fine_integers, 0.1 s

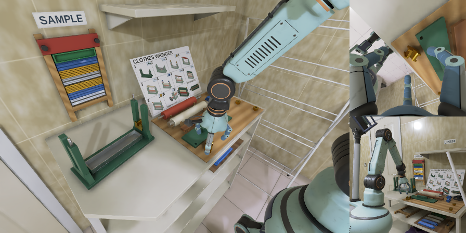R 329 38 83, 7 -13 -99, 47 -87 15, 92, tips 0 -55 147, 47 27 147, -46 26 146. Base. Camera 102 450 524, 57 -56 -60, -68 -73 3
32871,3793,8327,29049,7390,522,9202,0,-5454,14676,4685,2726,14685,-4628,2642,14643,0,0,0

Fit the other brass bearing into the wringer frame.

32879,3797,8324,29040,7395,517,8092,0,-4821,14678,4277,2482,14685,-4131,2398,14643,-4,-3,0
